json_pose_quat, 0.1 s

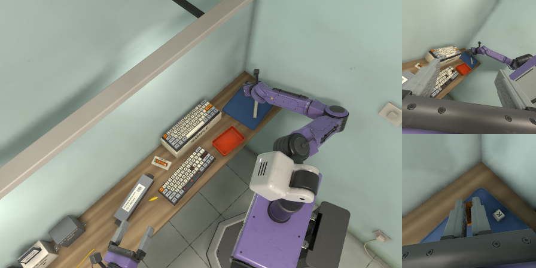R 356 -676 54, 48 -55 -69, -76 -65 0, 14. L 432 206 385, 7 -99 -14, -90 -13 41, 94. Base. Camera 157 264 1376, 20 -40 -89, -91 -41 -3
{"right": {"position": [0.356, -0.676, 0.054], "rotation": [0.164, 0.834, -0.385, 0.361], "gripper": 0.014}, "left": {"position": [0.432, 0.206, 0.385], "rotation": [0.537, 0.649, -0.385, 0.376], "gripper": 0.094}, "base": [0.000, 0.000, 0.000]}

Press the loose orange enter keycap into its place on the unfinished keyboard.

{"right": {"position": [0.349, -0.620, 0.080], "rotation": [0.186, 0.810, -0.439, 0.341], "gripper": 0.012}, "left": {"position": [0.432, 0.207, 0.385]}}
